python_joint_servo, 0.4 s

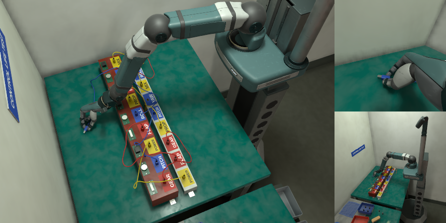R joints 9 81 75 -26 51, 746 -77 14, 43 40 -81, 68 -74 -1, 2, tips 16 33 124, 16 56 125, 7 43 72. Torso joints 783. Base. Camera 689 729 1226, -21 -51 -83, -92 38 0
arm.servo_j([0.164, 1.411, 1.313, -0.445, 0.884])
arm.gripper.move(0.002)
arm.move_thumb(0.016, 0.033, 0.124)
arm.move_index(0.016, 0.056, 0.125)
arm.move_middle(0.007, 0.043, 0.072)
torso.move(0.783)
base.move(0.000, 0.000, 0.000)

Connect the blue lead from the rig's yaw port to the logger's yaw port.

arm.servo_j([0.164, 1.388, 1.332, -0.445, 0.883])
arm.gripper.move(0.000)
arm.move_thumb(0.016, 0.044, 0.121)
arm.move_index(0.018, 0.048, 0.122)
arm.move_middle(0.007, 0.043, 0.068)
